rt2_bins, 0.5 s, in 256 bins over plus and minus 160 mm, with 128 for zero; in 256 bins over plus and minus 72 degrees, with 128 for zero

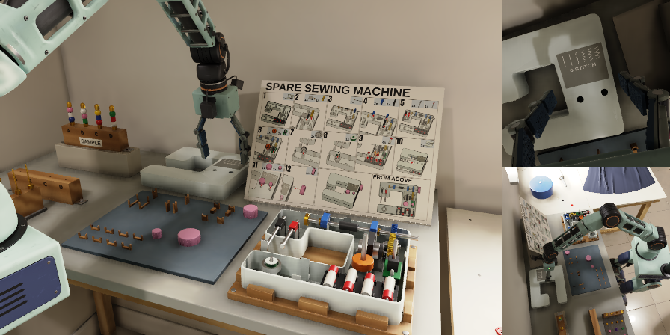R 670 128 79, 19 5 -98, 21 -98 0, 104. Base. Camera -104 -544 449, 74 56 -37, 60 -80 -2

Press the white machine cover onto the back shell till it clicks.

0 129 129 94 128 128 128 64 128 128 128
